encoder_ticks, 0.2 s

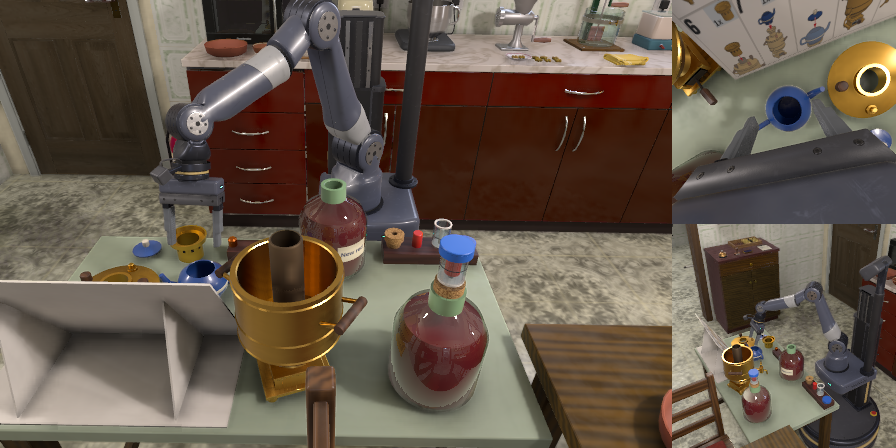R joints 45 31 78 15 57 -48, 470 -335 147, 33 -2 -94, -6 -100 0, 79. Torso joints 309. Base. Camera 1191 -65 672, -83 1 -56, 0 100 1
2556,2399,2930,2220,2702,1506,79,309,0,0,2048

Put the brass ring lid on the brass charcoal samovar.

2597,2433,2914,2211,2644,1590,79,309,0,0,2048
